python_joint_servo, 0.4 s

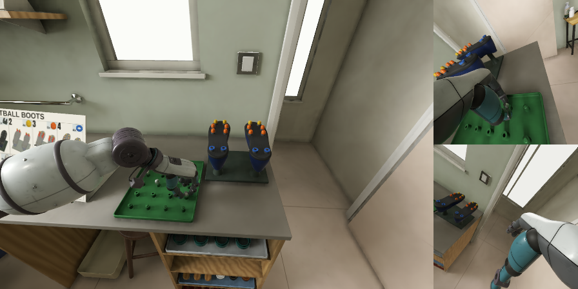R joints 106 82 -18 124 -84 109 -142, 469 -433 469, 0 0 -100, 100 0 0, 119, tips 21 -14 152, 30 130 154, 6 130 155. L joints 87 59 -61 123 77 -60 -5, 615 132 33, 1 -1 -100, -46 89 -1, 4, tips 22 -40 153, 24 -76 155, 9 -54 93. Torso joints 368. Base. Head 3 36. Camera 243 5 514, 81 4 -59, 5 -100 0
right.servo_j([1.842, 1.436, -0.308, 2.163, -1.473, 1.909, -2.472])
right.gripper.move(0.119)
right.move_thumb(0.021, -0.014, 0.152)
right.move_index(0.030, 0.130, 0.154)
right.move_middle(0.006, 0.130, 0.155)
left.servo_j([1.516, 1.023, -1.071, 2.140, 1.345, -1.046, -0.086])
left.gripper.move(0.004)
left.move_thumb(0.022, -0.040, 0.153)
left.move_index(0.024, -0.076, 0.155)
left.move_middle(0.009, -0.054, 0.093)
torso.move(0.368)
base.move(0.000, 0.000, 0.000)
head.move(0.053, 0.628)

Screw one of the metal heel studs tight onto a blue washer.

left.gripper.move(0.000)
left.move_thumb(0.024, -0.059, 0.147)
left.move_index(0.027, -0.058, 0.148)
left.move_middle(0.009, -0.054, 0.087)
